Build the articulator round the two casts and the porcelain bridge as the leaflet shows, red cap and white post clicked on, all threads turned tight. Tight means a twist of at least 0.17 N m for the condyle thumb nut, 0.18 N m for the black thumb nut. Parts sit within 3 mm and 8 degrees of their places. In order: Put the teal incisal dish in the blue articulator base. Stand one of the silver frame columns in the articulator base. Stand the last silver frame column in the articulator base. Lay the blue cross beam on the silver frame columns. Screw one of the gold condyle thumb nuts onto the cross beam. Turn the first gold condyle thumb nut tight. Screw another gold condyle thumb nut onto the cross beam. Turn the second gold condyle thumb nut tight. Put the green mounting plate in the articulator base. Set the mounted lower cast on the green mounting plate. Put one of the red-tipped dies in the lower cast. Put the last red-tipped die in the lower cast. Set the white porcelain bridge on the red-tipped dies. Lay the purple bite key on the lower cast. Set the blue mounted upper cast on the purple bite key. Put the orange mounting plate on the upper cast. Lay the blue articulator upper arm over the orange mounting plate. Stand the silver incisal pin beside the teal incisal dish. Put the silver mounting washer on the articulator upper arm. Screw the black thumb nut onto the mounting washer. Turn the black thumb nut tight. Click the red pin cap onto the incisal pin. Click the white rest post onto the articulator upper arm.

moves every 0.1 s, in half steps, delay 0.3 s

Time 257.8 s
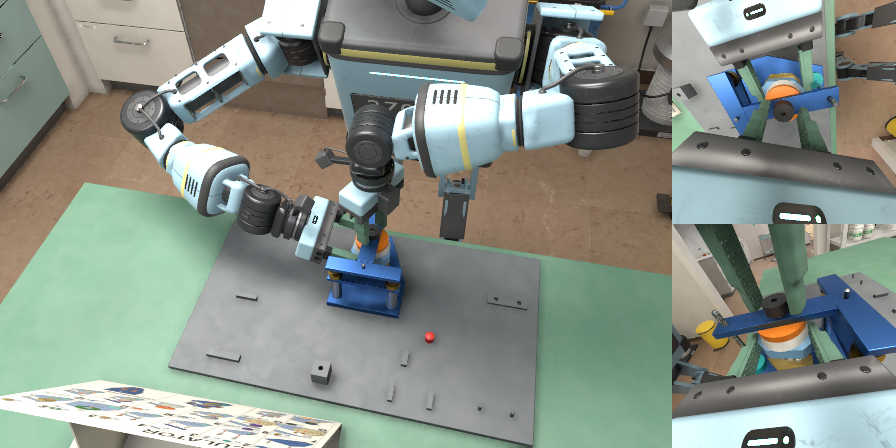C550 R509713412594527478478499403064e401691476 L507702412500600498562502578037e582631406

hold
L500502500501550498500
L500502500501600498500
L500502500501616498500
L500502500501618498500
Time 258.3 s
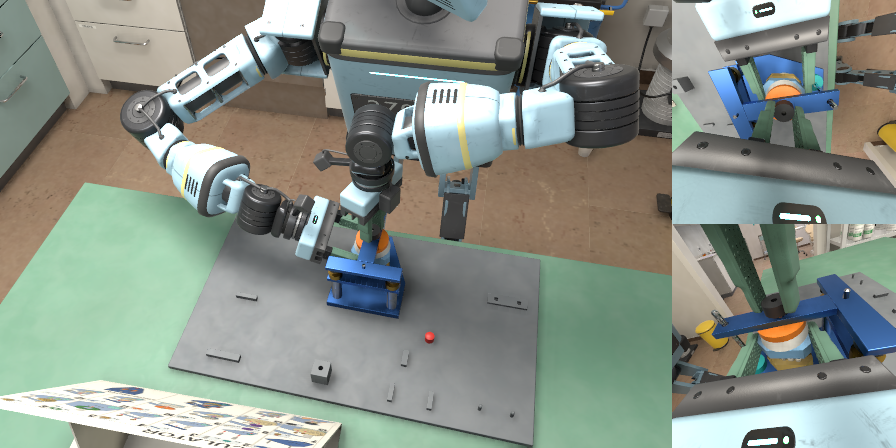C550 R509713412594528478478499403064e401690476 L507702412500600497563502578026e582631406

L500502500499622497500
L500502500499620497500e503520492
L500502500501618498500
L500502500501620498500
L500502500499620497500
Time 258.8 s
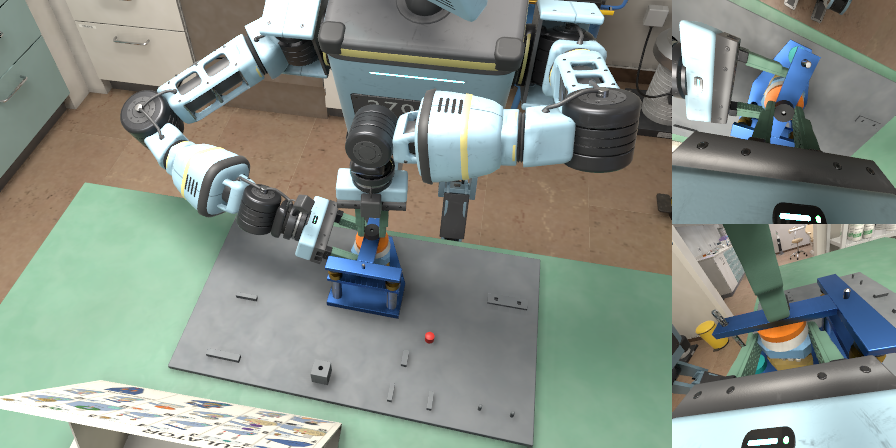C550 R509713412594527478478499403064e401691476 L507702412500600498598500480025e583639403

L500502500499620497500
L500504500499618497500
L500504500499618497500e501514496
L500504500499620497500
L500504500499622497500
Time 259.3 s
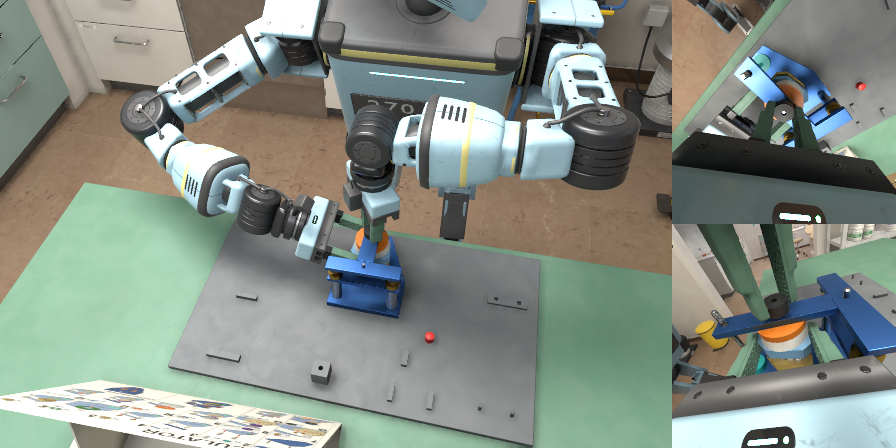C550 R509713412594527478478499403064e401691476 L507702412499600498526499403025e584645401

L500504500499620497500
L500504500499620497500
L499502502499620497500
L499502502499620497500
L499504502501620498500e501510498
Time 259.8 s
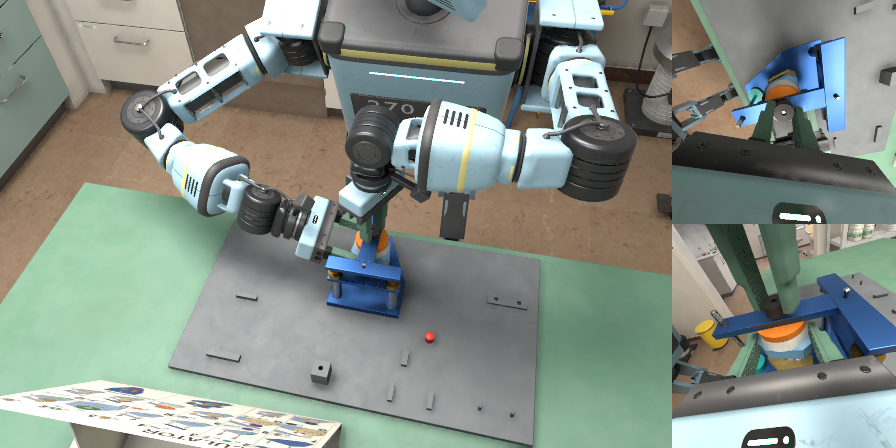C550 R509713412594528478478499403064e401691476 L507702412500600498425499433025e583649400

L499504502501622496500
L499502502499620496500
L499504502499620497500
L502504501501618498500
L502504501501614498500
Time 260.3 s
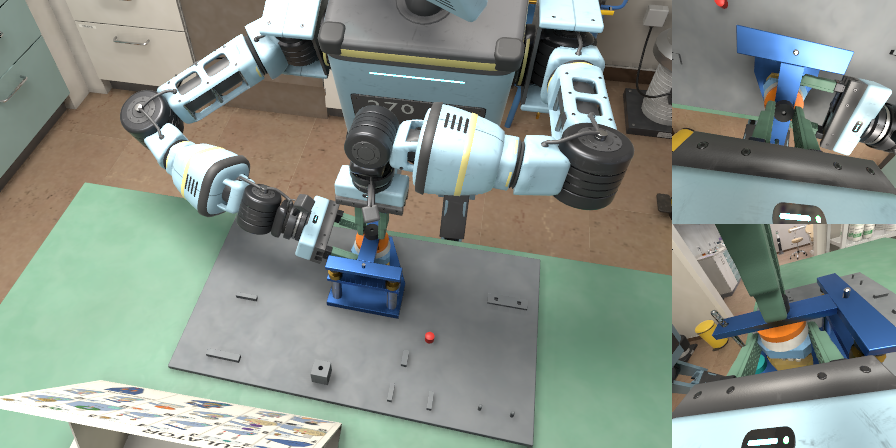C550 R509713412594527478478499403064e401691476 L507702412500600498408501538025e583653399

L500504500499588497500
L500504500499558497514
L500502500498528499500
L500502500
L500500500500500500500
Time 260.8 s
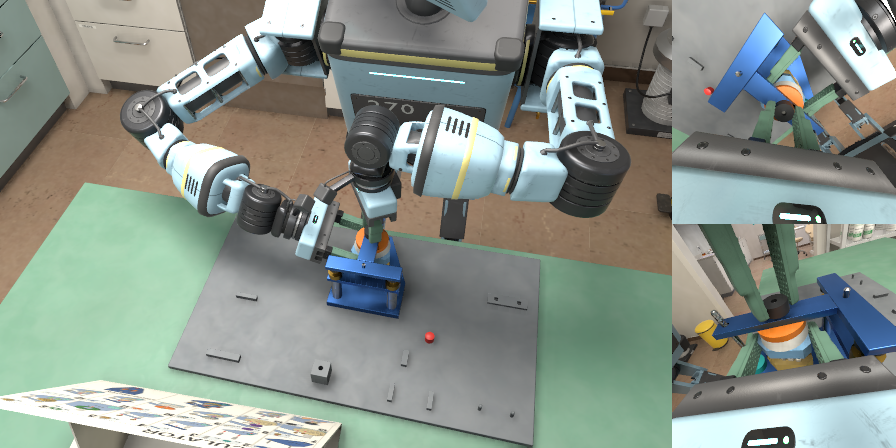C550 R509713412594528478478499403064e401690476 L507702412500600498477502597025e583656399

L500500500500492500500
L500498500500450500500e499488502
L500498500499406502500
L500498500501384503500
L500500500501380503500
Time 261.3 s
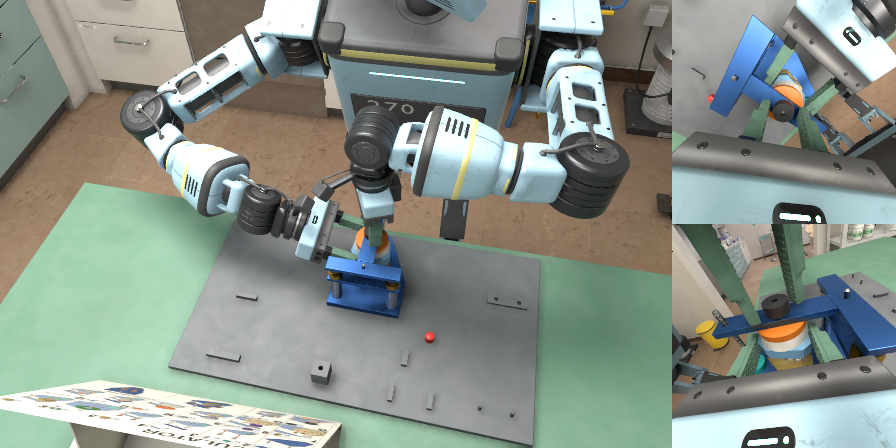C550 R509713412594528478478500403064e401691476 L507703412500600498479502598039e583657399

L501500498501380503500e504484501
L500500500499380502500
L500500500499380502500
L499498502501382503500
L500500500501380503500
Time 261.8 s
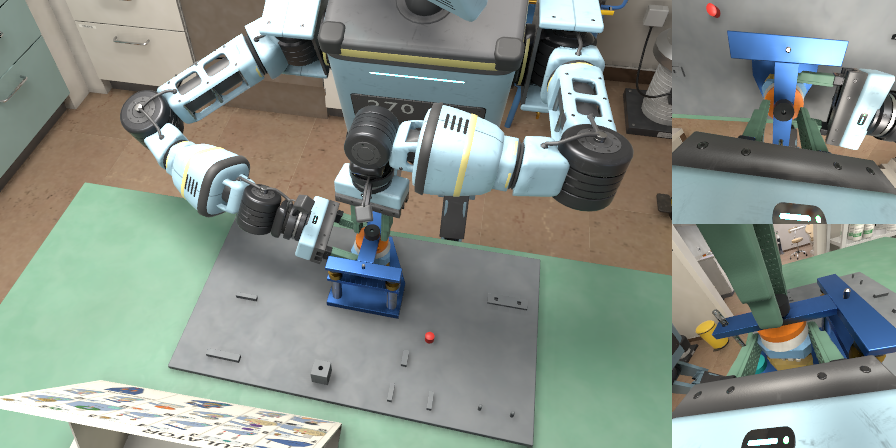C550 R509713412594527478478500403064e401690476 L507702412500600498404500528039e583653399

L501500498499380502500e503482503
L500500500499380502500
L500500500499380504500
L500502500501380503500
L500500500501382503500e501480504
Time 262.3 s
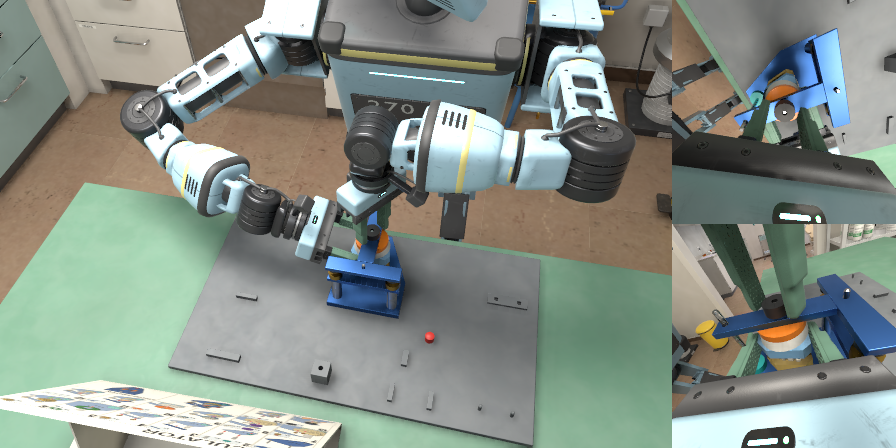C550 R509713412594528478478499403064e401690476 L507702412500600498432499427039e583650400

L500498500499380502500
L500500500499380502500
L500500500499380502500
L500500500501382503500e500478506
L500498500501382504500
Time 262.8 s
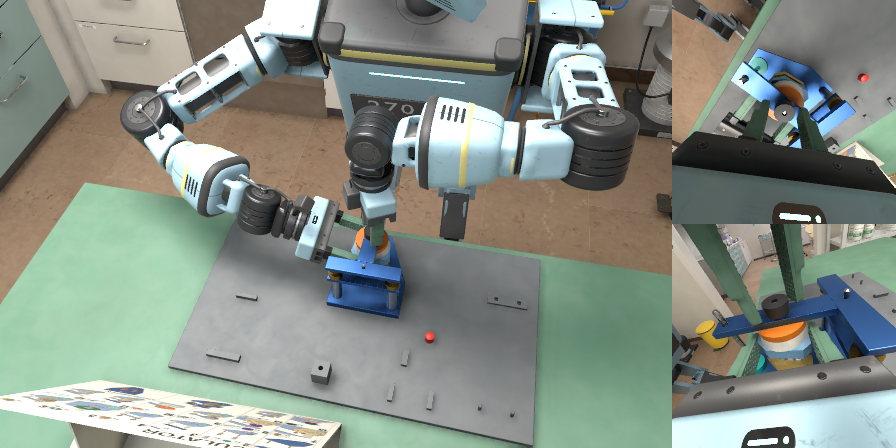C550 R509713412594527478478499403064e401691476 L507702412500600498537498407039e583645401

L500500500499382502500
L500500500499380502500
L500500500501380503500e496472511
L500500500501380503500
L500500500499386502500
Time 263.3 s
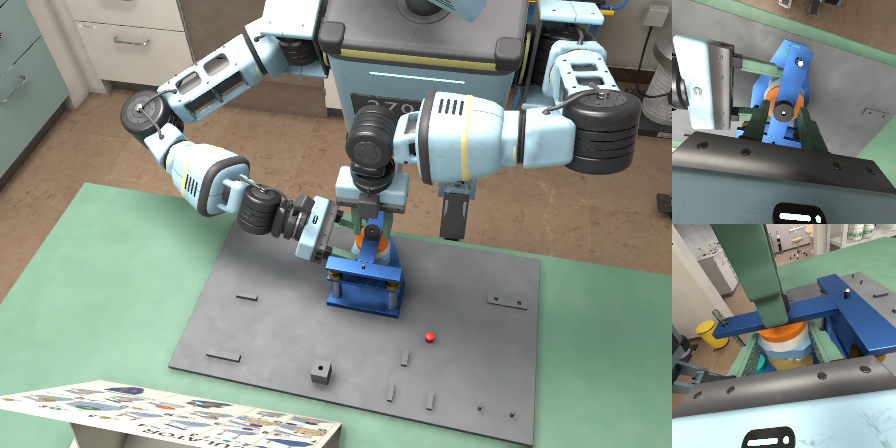C550 R509713412594528478478499403064e401690476 L507702412500600498600500490039e583639402

L500498500499414502500
L500500500502444501461
L500500500502472501500
L500500500500492500500
hold
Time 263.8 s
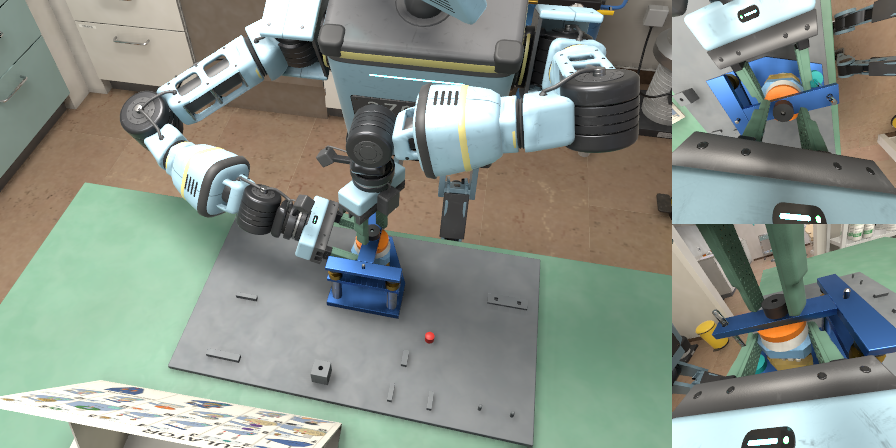C550 R509713412594527478478499403064e401691476 L507702412500600498565502576038e583633405

hold
hold
L500500500500548500500
L500502500499598497500
L500502500499616497500
L500502500501616498500e501524490
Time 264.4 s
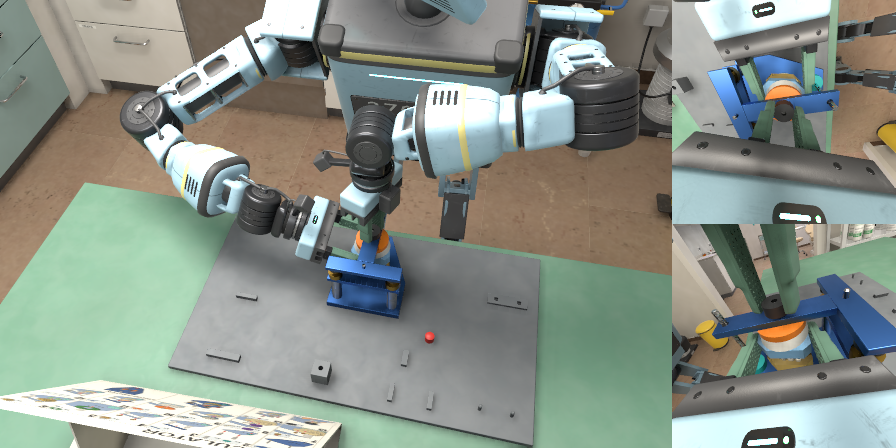C550 R509713412594528478478499403064e401691476 L507702412500600498562502578026e582632405

L500502500501618498500
L500502500499616497500
L500502500499616497500
L500502500499618497500
L500502500501616498500e502518494
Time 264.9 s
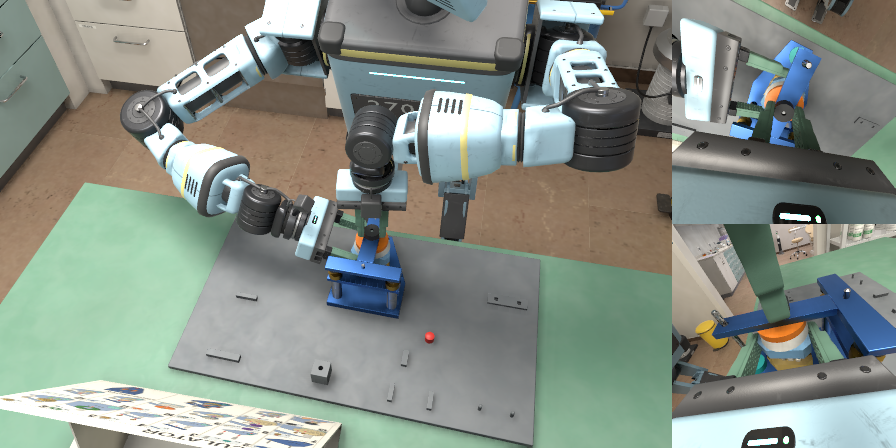C550 R509713412594527478478499403064e401690476 L507702412499600498598500483026e583639403

L500502500501612498500
L500502500499596497500
L500502500499578497500
L500502500499568497500
L499502502500564500500
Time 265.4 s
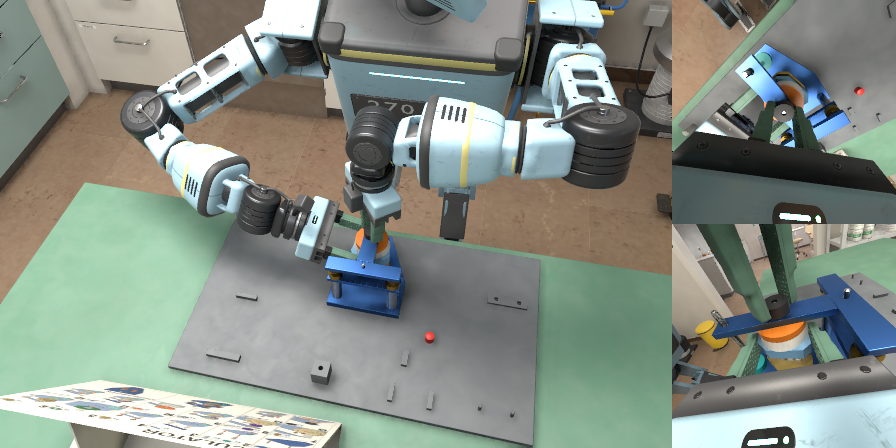C550 R509713412594527478478499403064e401691476 L507702412499600499533499406026e584644401

L499502502500566500500
L499502502500566500500
L499502502501564498500
L499502502501562498500
L499502502500552500500
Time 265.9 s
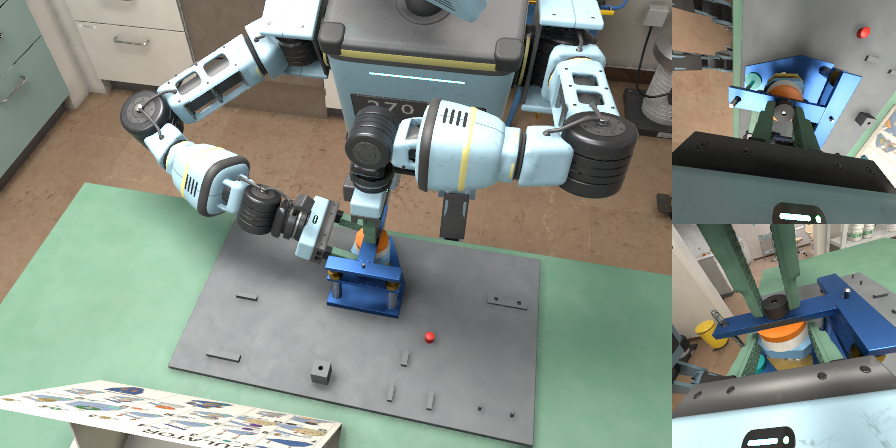C550 R509713412594527478478499403064e401691476 L507702412500600498470498404026e584648400

L499502502500540500500e500500500
L499502502500534500500
L499502502500532500500
L500502500500532500500
L500502500501532498500
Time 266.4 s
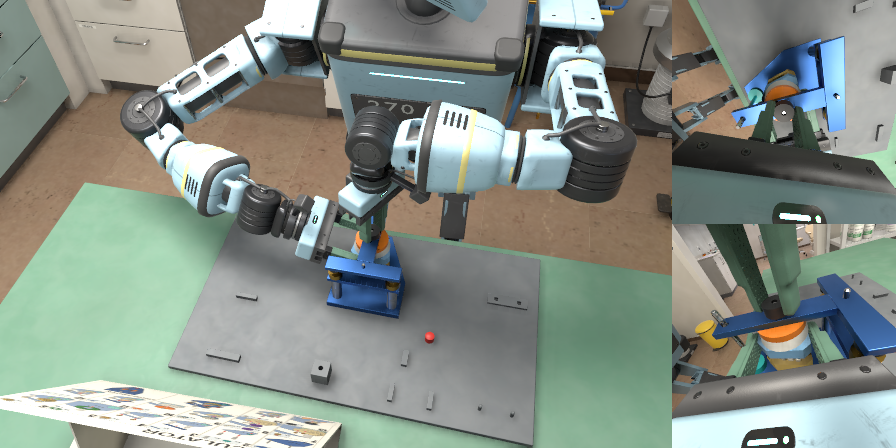C550 R509713412594527478478499403064e401691476 L507702412500600498430499429026e583650400

L500502500501532498500
L499502502498532499500
L501502503498534499500
L501502503501534498500
L499502502501532498500
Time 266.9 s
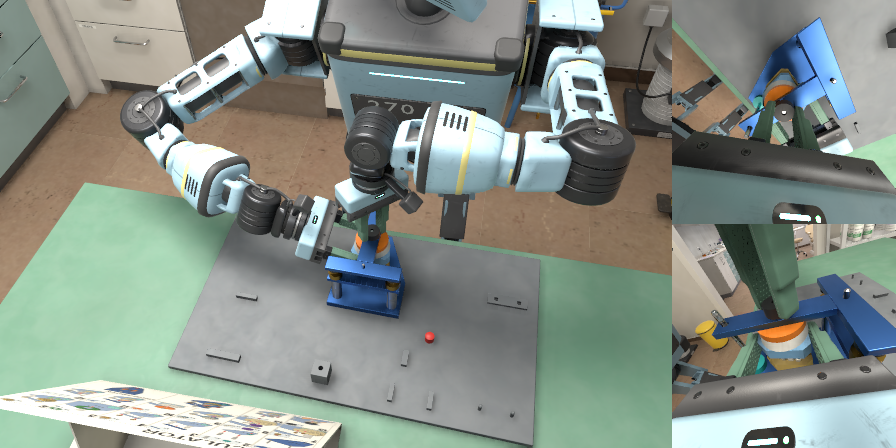C550 R509713412594527478478499403064e401691476 L507702412500600499412499453025e583651399

L499502502501530498500
L499502502501524498500
L502502501500516500500
L502502501500512500500
L499502502501512498500
